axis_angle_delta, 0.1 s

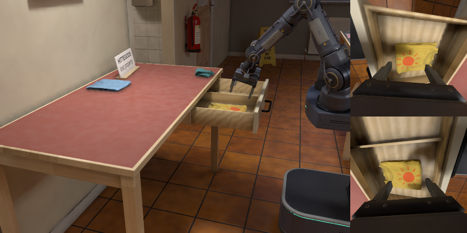R 502 -46 811, 25 17 -95, -97 0 -26, 90. L 502 69 810, 25 -18 -95, 97 0 25, 90. Base. Camera 261 1709 1364, 32 -87 -38, -94 -34 -2

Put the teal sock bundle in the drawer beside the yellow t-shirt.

right position: 0.4 -0.9 0.5; rotation: -0.33 -0.94 0.00 1.5
left position: -0.2 1.0 0.6; rotation: -0.01 -1.00 0.00 0.4
base: 0.0 0.0 0.0
